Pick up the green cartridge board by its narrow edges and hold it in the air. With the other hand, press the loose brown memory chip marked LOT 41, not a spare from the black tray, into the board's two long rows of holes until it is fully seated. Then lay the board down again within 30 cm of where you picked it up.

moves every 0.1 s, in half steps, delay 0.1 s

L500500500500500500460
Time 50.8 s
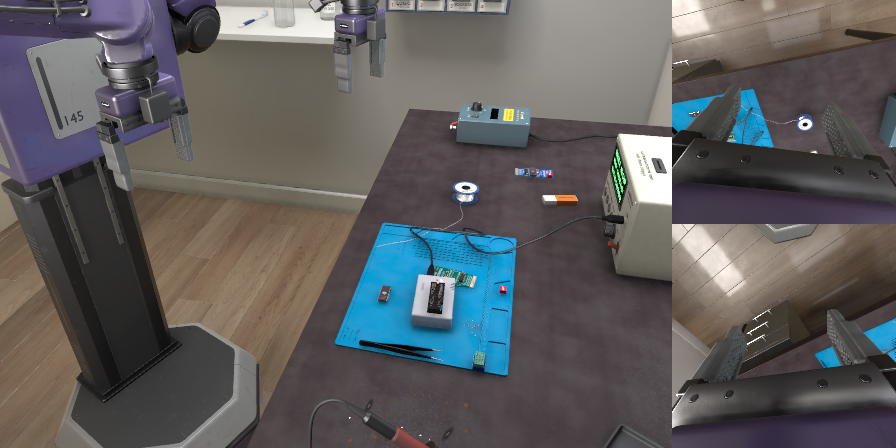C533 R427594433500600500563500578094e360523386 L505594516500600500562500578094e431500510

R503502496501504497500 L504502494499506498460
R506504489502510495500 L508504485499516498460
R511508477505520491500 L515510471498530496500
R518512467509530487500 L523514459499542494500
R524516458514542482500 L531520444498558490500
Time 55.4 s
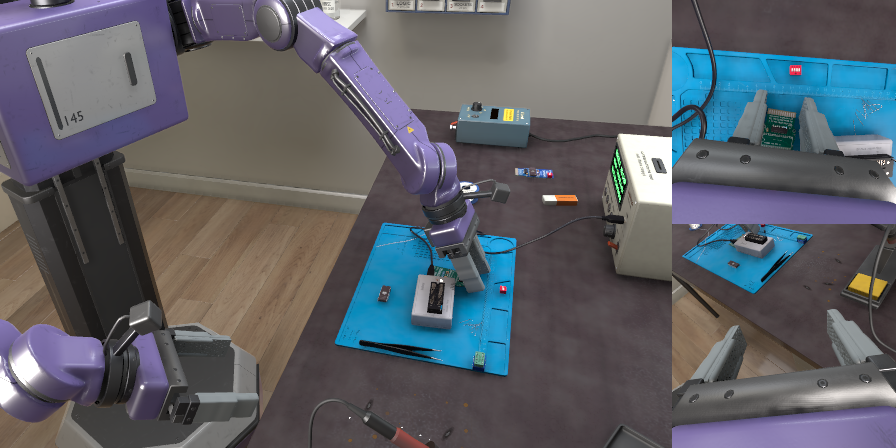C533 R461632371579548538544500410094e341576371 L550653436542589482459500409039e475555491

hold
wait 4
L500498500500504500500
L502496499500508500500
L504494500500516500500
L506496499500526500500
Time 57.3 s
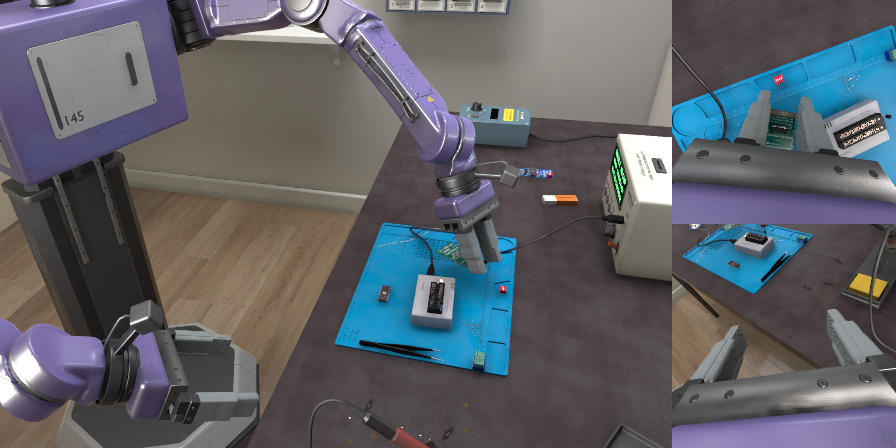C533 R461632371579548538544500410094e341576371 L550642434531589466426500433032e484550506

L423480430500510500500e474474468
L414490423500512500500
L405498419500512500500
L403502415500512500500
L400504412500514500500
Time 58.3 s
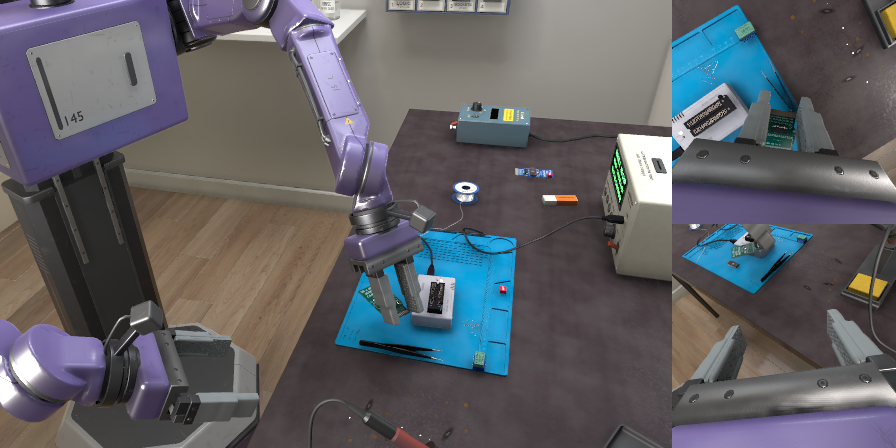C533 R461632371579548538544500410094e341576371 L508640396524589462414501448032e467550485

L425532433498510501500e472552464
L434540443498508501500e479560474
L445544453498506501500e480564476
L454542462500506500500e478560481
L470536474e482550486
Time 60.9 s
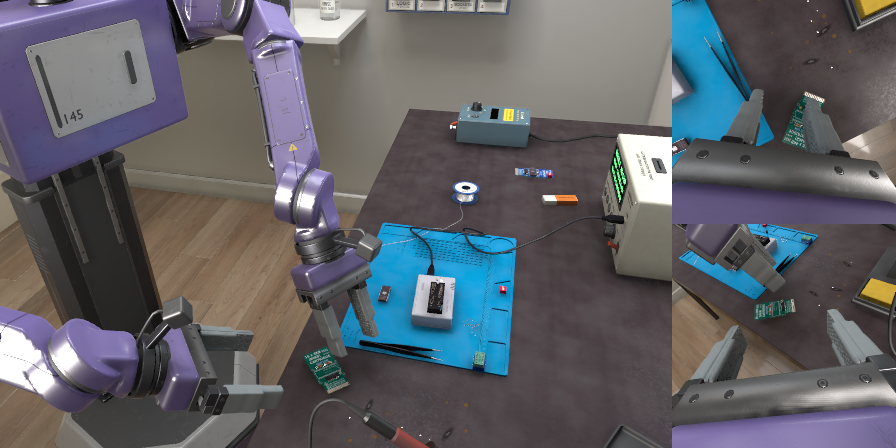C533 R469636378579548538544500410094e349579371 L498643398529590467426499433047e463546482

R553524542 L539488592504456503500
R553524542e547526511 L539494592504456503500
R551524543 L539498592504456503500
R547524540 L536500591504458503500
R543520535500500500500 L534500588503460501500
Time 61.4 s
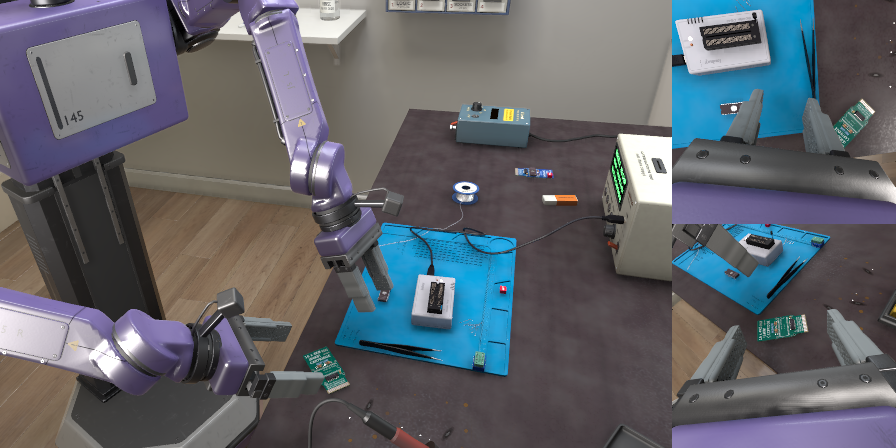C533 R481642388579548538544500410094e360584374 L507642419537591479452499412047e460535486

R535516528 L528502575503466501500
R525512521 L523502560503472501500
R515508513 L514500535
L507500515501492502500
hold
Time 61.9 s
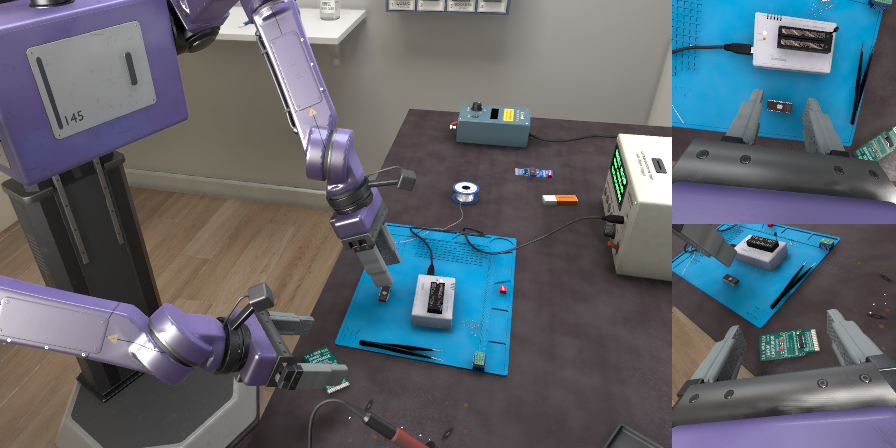C533 R486644392579548539544500410094e365586376 L512642430539591487469500405047e460531487

hold
hold
R501508502 L500510500
R504516505 L503522501
R507528506 L504534500
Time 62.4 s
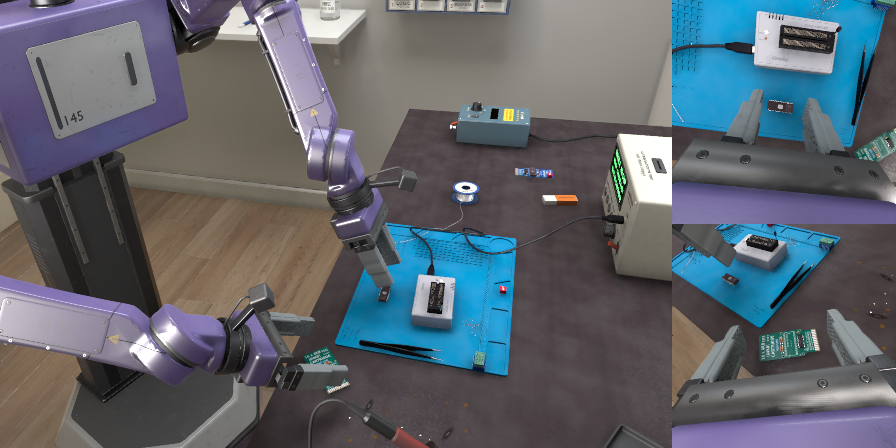C533 R487646393579548539544500410094e366587376 L512644430538592488470500405047e460533487

R509530505 L505538497500498500500
R506528504 L504536498
R504522503 L502528499
R501516502 L500520500
R501510502 L500512500
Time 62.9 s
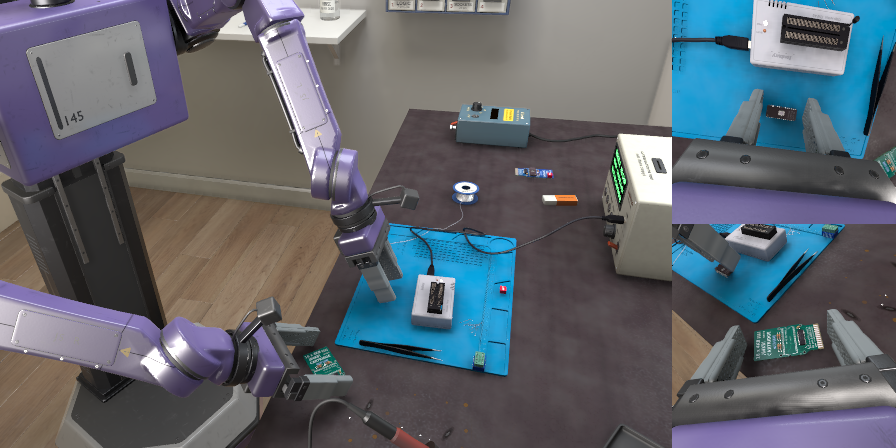C533 R488651393579548539544500410094e368591378 L513651430538592488471500404047e461538484

L500508500
R500502500
hold
hold
R500500500500500500460 L500498500499500498460
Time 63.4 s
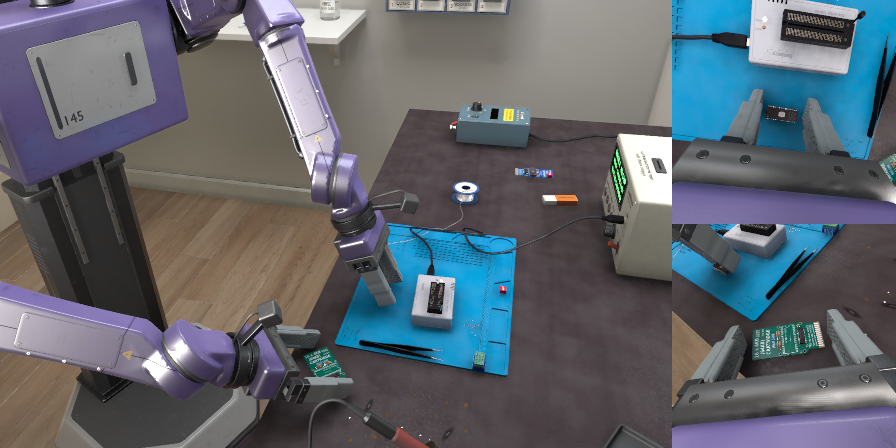C533 R488652393579548539544500410094e368591379 L513652430539591488471500404045e461539484

R500500500500500500460 L500498500499500498460
R500500500500500500460 L500500500500500500464
R500500500500500500490
R500500500500500500490
R500500500500500500490
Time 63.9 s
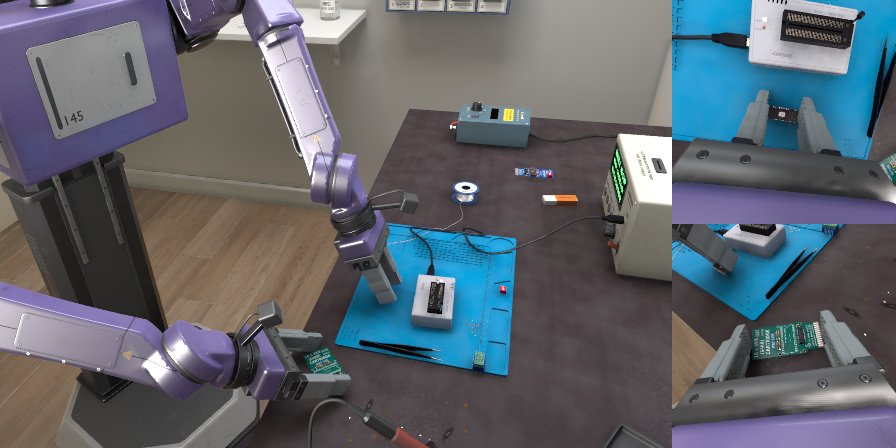C533 R488652393579548539544500410080e368592379 L513652430539591488471500404036e461539484

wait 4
R500488500 L499488498
R501474502 L497474495500504500500
R504454503500496500500 L489456481500510500500
R505440506500492500500 L480446467500520500500
R510430513500486500500 L469438448500528500500
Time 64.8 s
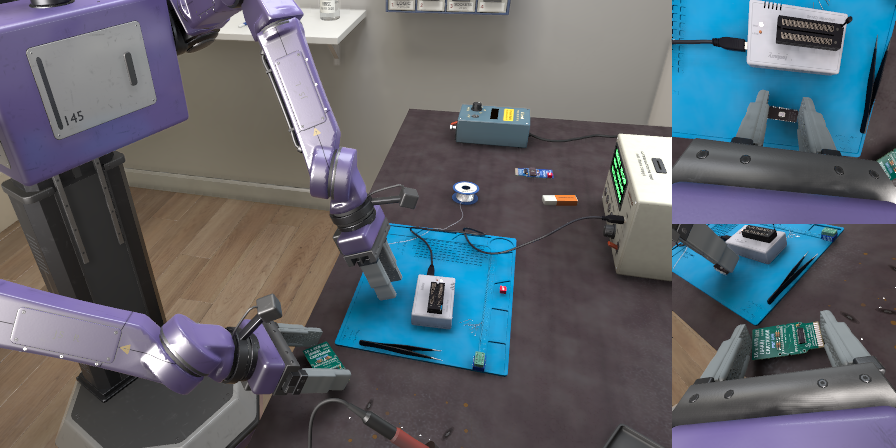C533 R488647393578548539545500411080e368588377 L512647428538591486467500405036e461535486

R517430517500480500500 L462436434500536500500
R520442519500478500500 L458438425500540500500
R519460518500478500500 L457442423500544500500
R512480512502486499500 L457454423500544500500
L456464424498544501500
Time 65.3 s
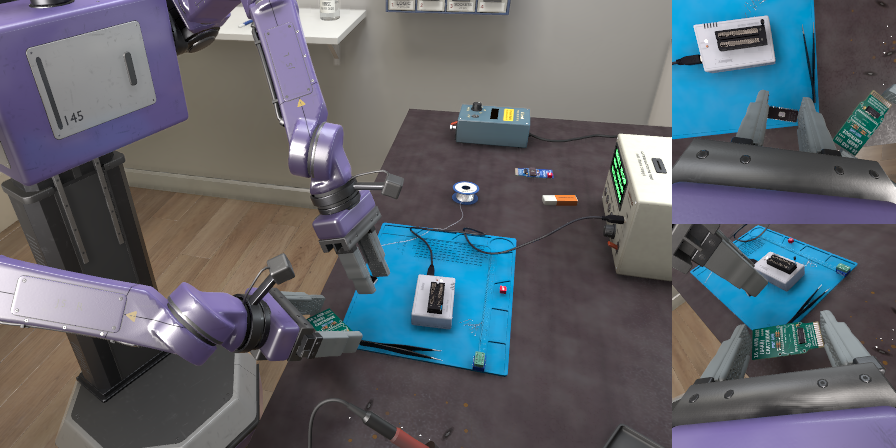C533 R492634397571548551558500419080e373583378 L502632411532591475439500421036e462532489

L456478425498540501500
L457486427498538501500
L465496435500530500500
L471504447500520500500
L481510465500510500500
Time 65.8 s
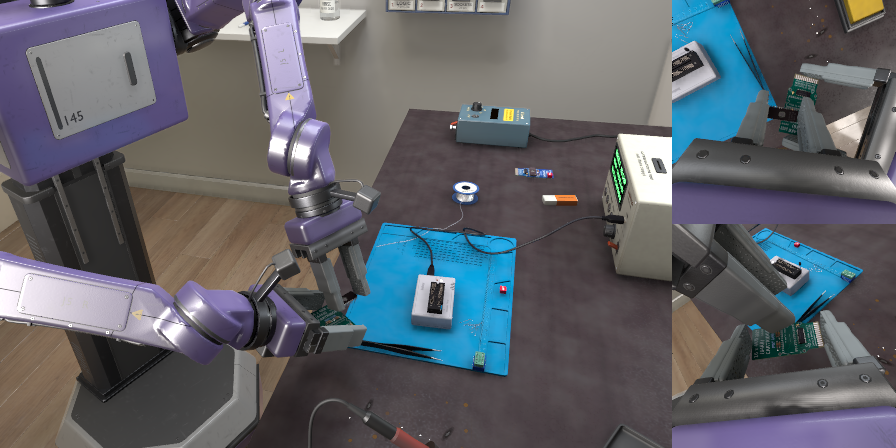C533 R492634397571548552559501419080e373583378 L493629396524592468420500440036e464539486

L488512479
L496508491
L499504498
hold
hold
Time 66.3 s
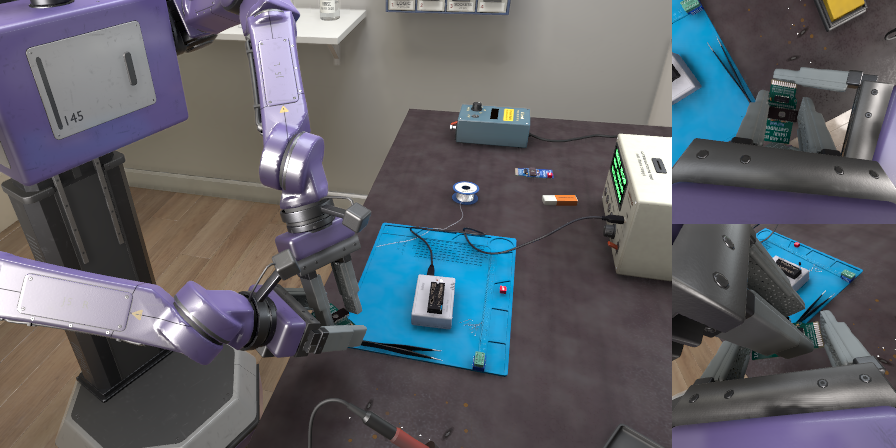C533 R492634397571548552559501419080e373583378 L492631393524591467419500441036e463542484

hold
L500502500
L503506501
L503510501
L503510501
L502508499
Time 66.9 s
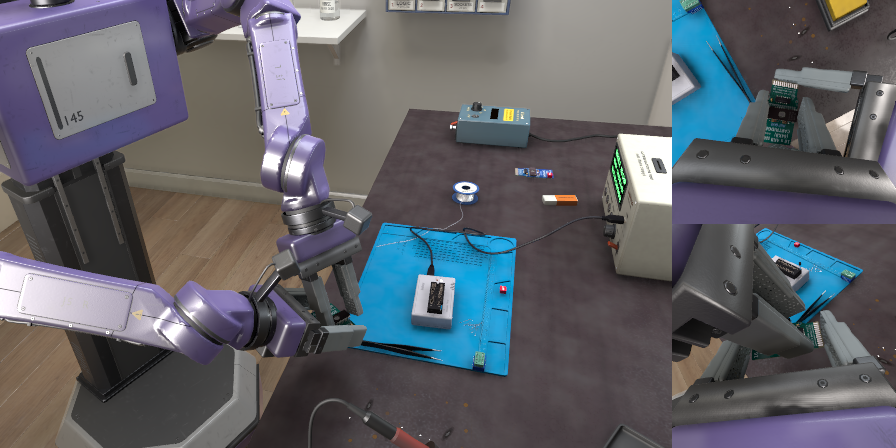C533 R492634397571548552559501419080e373583378 L492633393524591467419500441036e463543484

L500506500
L500506500
hold
R500498500
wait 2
L499504503
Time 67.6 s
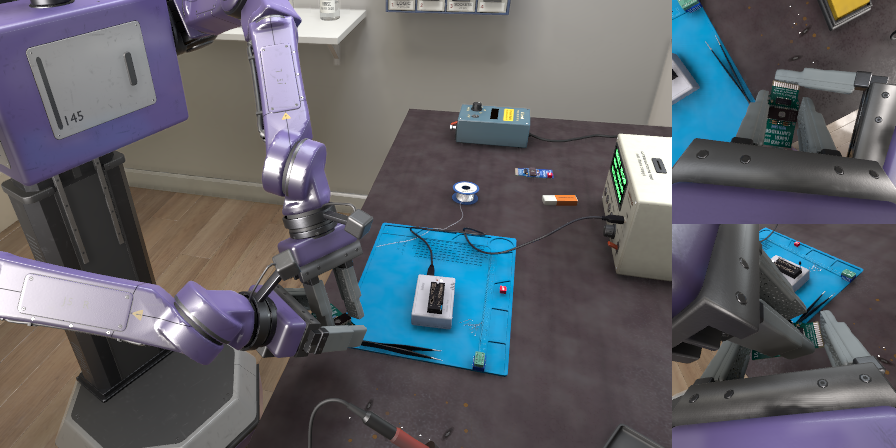C533 R492634397571548552559501419080e373583378 L492633393524591467419500441036e463544484

L499506503
L499508503
L499512503501502502500
L497516504
R500494500499500498500 L497518504
L498520505
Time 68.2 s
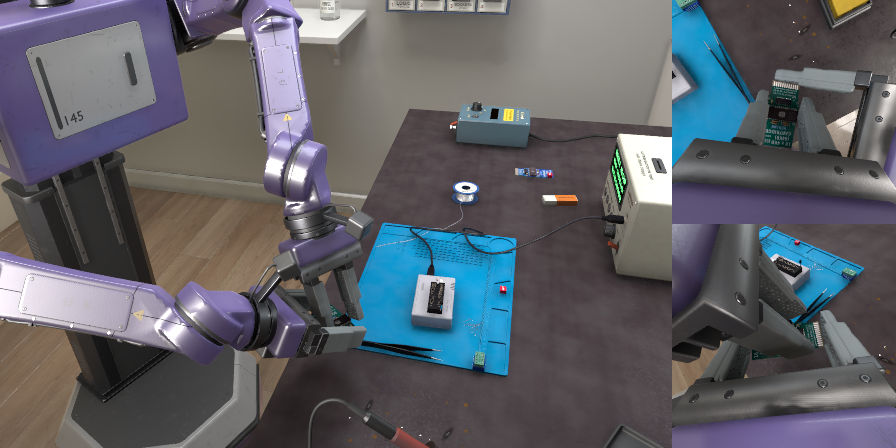C533 R492635397571548552559501419080e373583378 L492634393523591467419499442036e464544484

L498522505
L498526505
L497526504
R501488497 L497526504
L497524504
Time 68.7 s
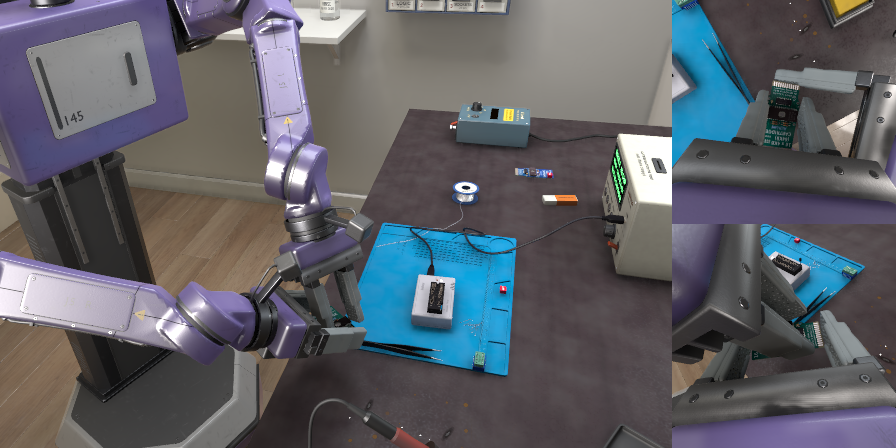C533 R492635398571549551559500419080e374583378 L493636393523591466419499442036e464545484

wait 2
L497512504
L498506501
L498502501
L497498499
hold
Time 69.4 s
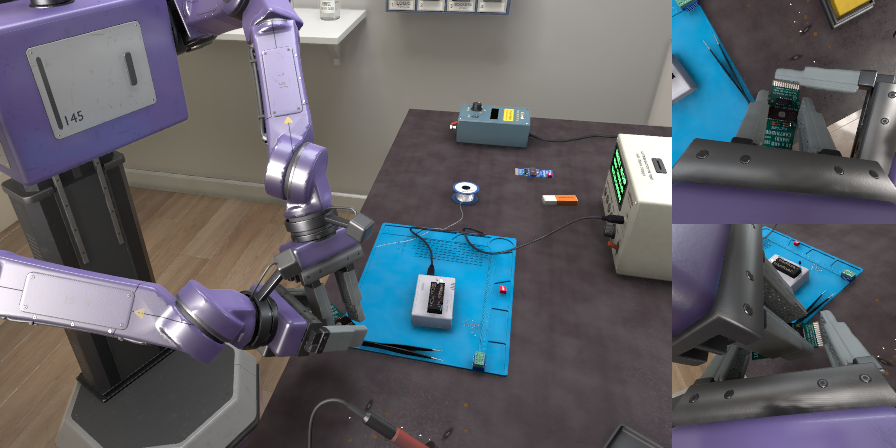C533 R492634397571548551559500419080e373583378 L493634393523591467419500442036e464544484

hold
hold
L498504501
L498502501
L498500501
L498498501
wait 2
L500500500500500500510
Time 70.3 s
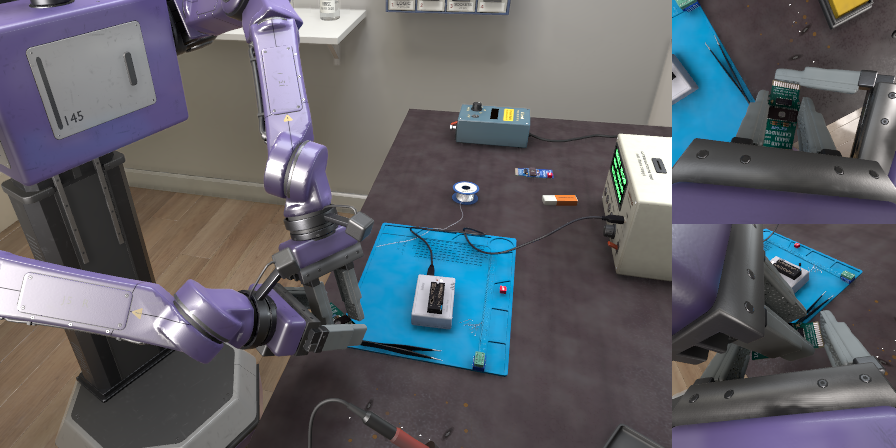C533 R492634397571548552559500419080e373583378 L493634393523592467419500442036e464544484

L500500500500500500506
hold
hold
L498494501
L498486501
L498484501
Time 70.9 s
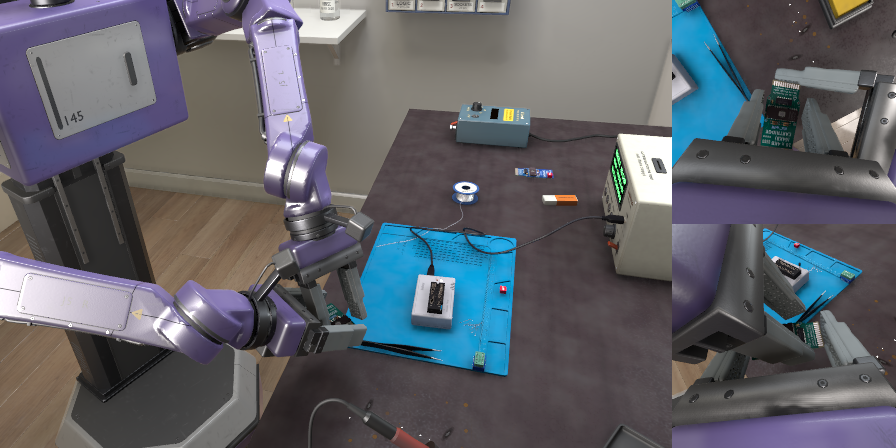C533 R492634397571548552559500419080e373583378 L492634393523592467419500442042e463544484

Re495516503
Re492532506
R500500500e489544510
Re490546511
Re492548515
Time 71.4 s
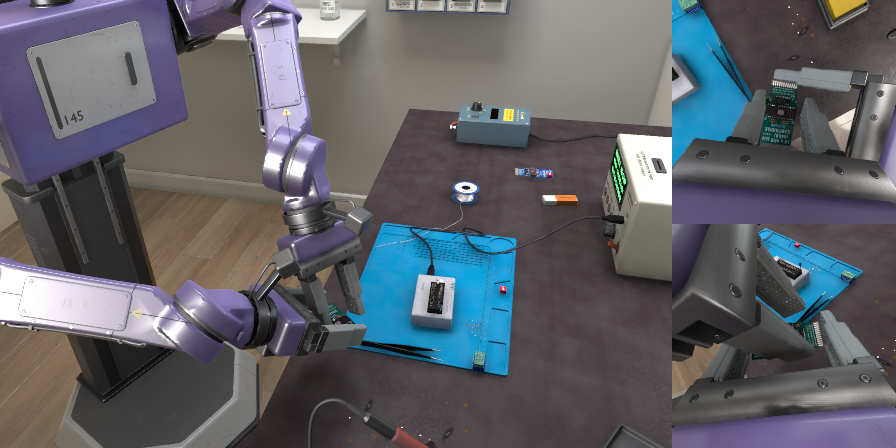C533 R492634397571548552559500419080e371589379 L492632393523592467419500442042e463543484

R503502507500504500500e491540513 L499486503
R508506518500508500500e495526509 L495464509
R514512531500516500500e497514504 L491440513
R522516543500522500500 L485420520
R526518552500526500500 L483418521
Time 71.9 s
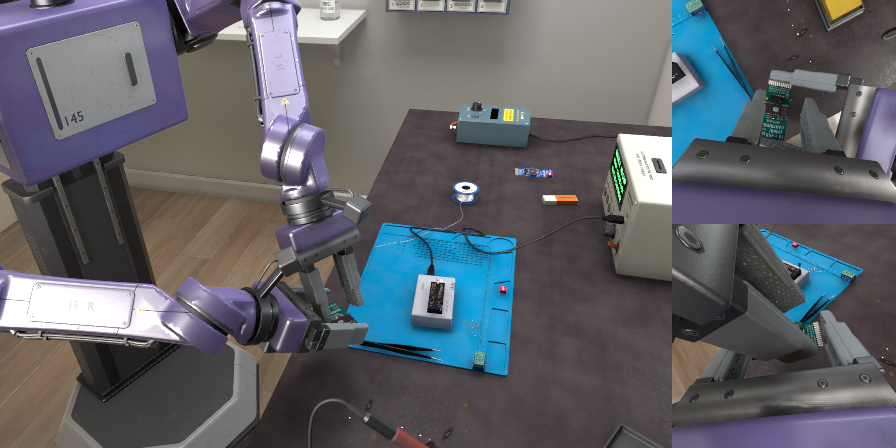C533 R494635401575548546552501414080e370595381 L491624395523592467419500442042e463536487

R528524560498528501500 L484424518
R529524562497530499500 L487446510
R527532562494528501500e535472504 L491464500
R526544565490524502500e541484512
R529552568481520502500 L489472481
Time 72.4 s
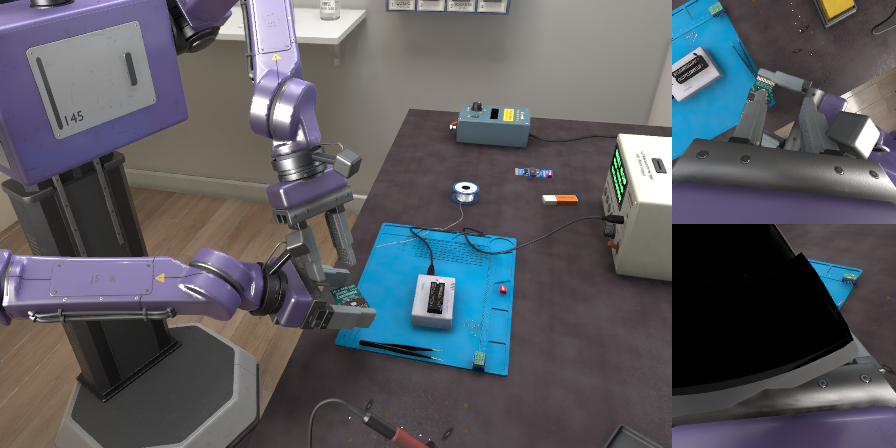C533 R499636410583545533533508406080e372593380 L490616401524592468418502443038e463529492

R534550588486518504500
R500494500513504505500e496510502 L494500496501500502500
R503472459
hold
L478522510507500501497
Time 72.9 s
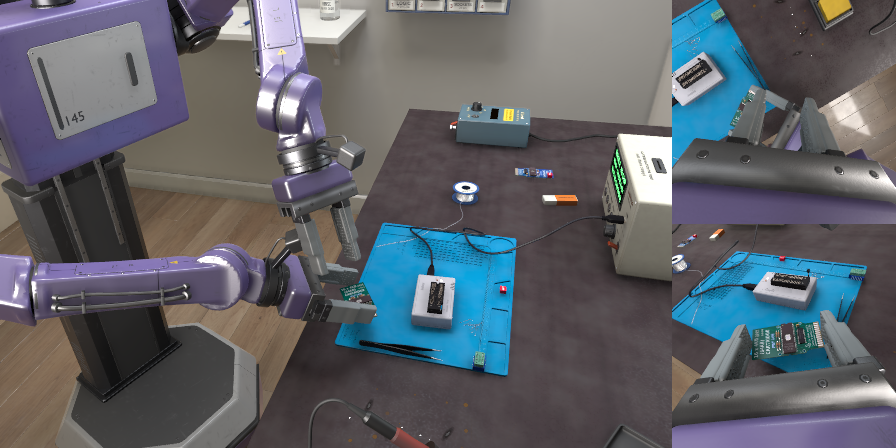C533 R499640412589538525525506403080e370596381 L492615401524591466417500444041e464528494

hold
L501500506
R505498502497500508500 L507496510502502499500
L514488516
L525478526
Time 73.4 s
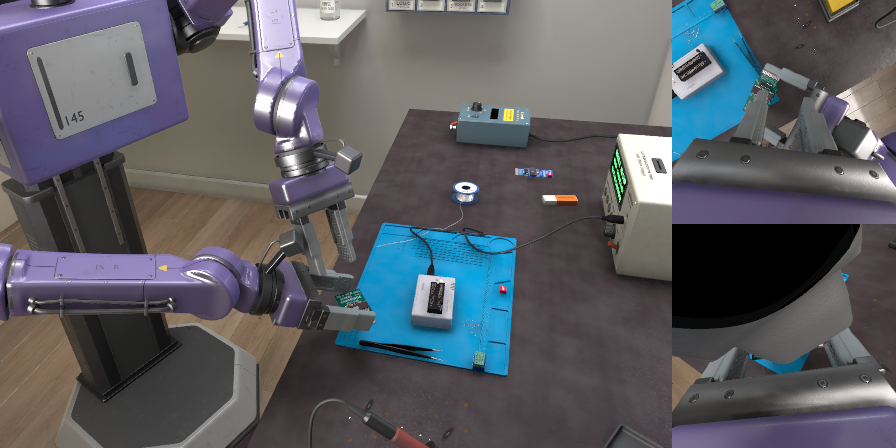C533 R499637408587542526530496405080e372590380 L491616404523592468417501445038e464527495

R504504503 L537470542
R509508514500500504500 L543470564
R515514528501500506500 L544472581
R523522540500500509500 L544472594
R528528551500500509500 L545472601
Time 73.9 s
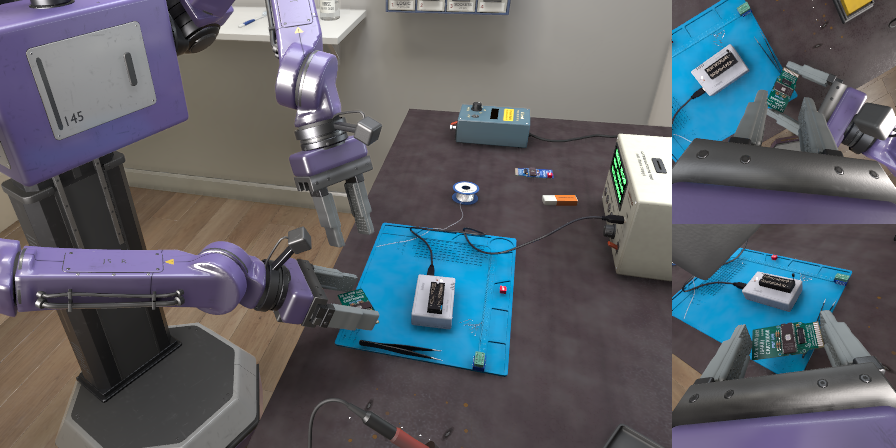C533 R501639411585546526530498405080e376591382 L499610416523592468417502445038e469520508

R532530554500500509500 L544474603
R531528552500500509500 L539478594
R525522544499500507500 L533482580
R517516532499500507500 L523486558
R508508516 L513492532
